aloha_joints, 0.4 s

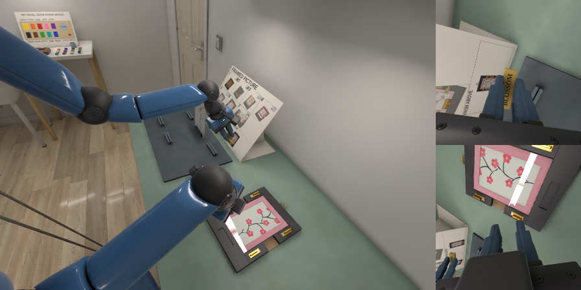R joints 4 -9 118 9 -82 72, 473 -211 139, 46 12 -88, -85 -22 -48, 24. L joints -18 33 62 0 -70 99, 692 22 132, 40 -12 -91, -90 13 -42, 17. Torso joints 827. Base. Camera 215 -399 624, 54 54 -65, 74 -67 5
[-0.308, 0.572, 1.080, -0.004, -1.215, 1.719, 0.18, 0.074, -0.162, 2.062, 0.157, -1.427, 1.260, 0.26, 0.827, 0.000, 0.000, 0.000]

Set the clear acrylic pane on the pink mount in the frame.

[-0.308, 0.572, 1.079, -0.004, -1.215, 1.719, 0.00, 0.053, -0.007, 1.967, 0.148, -1.607, 1.019, 0.26, 0.827, 0.000, 0.000, 0.000]
